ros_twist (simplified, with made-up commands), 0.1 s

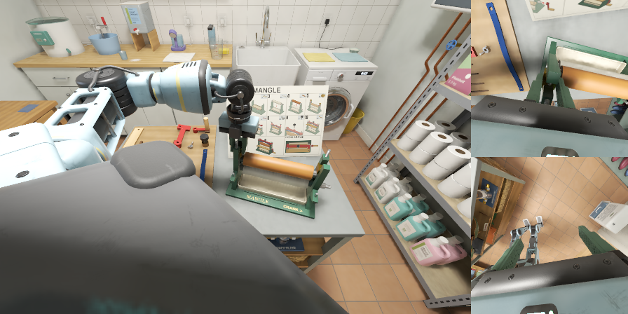R 307 -344 328, -1 0 -100, 0 -100 0, 110. L 438 352 173, -1 0 -100, 46 -89 0, 27. Base. Head 45 46. Camera 124 57 576, 50 49 -72, 70 -71 0

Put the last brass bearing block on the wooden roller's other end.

right_twist: {linear: {x: 0.000, y: 0.000, z: 0.000}, angular: {x: 0.00, y: 0.00, z: 0.00}}
right_gripper: {position: 0.110}
left_twist: {linear: {x: 0.000, y: 0.003, z: -0.011}, angular: {x: 0.00, y: 0.00, z: 0.00}}
left_gripper: {position: 0.038}
cmd_vel: {linear: {x: 0.000, y: 0.000}, angular: {z: 0.00}}
head: {pan: 0.00, tilt: 0.00}
